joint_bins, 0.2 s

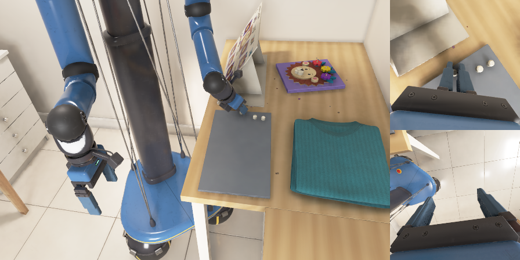R joints 16 -1 110 4 -104 115, 430 -301 177, 9 4 -99, 76 -64 5, 94. L joints -21 -26 96 -31 -89 -56, 211 289 28, -7 58 -81, 99 12 0, 14. Torso joints 790. Base. Camera 977 -297 794, -67 33 -67, 50 86 -8

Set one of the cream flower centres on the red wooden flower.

128 128 128 128 128 128 255 128 127 131 128 126 127 0 128 128 128 128
